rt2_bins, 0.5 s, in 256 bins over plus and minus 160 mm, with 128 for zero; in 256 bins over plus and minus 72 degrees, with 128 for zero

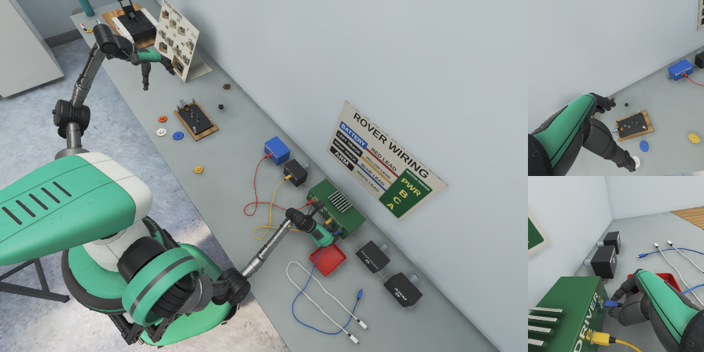R 600 -450 848, 67 -25 -70, -36 -93 0, 1, tips 14 35 125, 16 57 127, 7 45 63, -10 43 56, -22 41 51. L 476 359 1234, 0 0 -100, -100 0 0, 96, tips 15 12 123, 21 -106 124, 4 -106 125, -13 -107 122, -28 -104 102. Base. Camera 116 -448 1911, 40 32 -86, 66 -75 3

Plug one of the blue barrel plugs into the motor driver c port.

0 135 133 128 128 127 125 255 130 139 120 130 117 119 128 128 128 127 128 128 128 128 128 128 128 128 128 128 128 0 128 128 128 128 128 128 128 128 128 128 128 128 128 128 128 128 128 128
